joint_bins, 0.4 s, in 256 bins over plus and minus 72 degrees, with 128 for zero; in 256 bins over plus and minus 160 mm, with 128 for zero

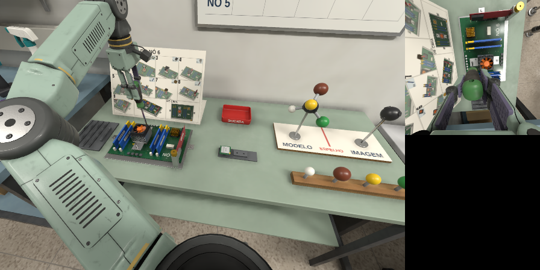R joints -68 107 77 67 79 108 93, 727 321 202, 0 0 -100, -99 10 0, 32. Torso joints 599. Base. Head 9 46. Camera 236 12 529, 69 10 -72, 15 -99 0

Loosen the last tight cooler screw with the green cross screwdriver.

127 129 132 129 125 124 159 49 127 128 128 128 128 128
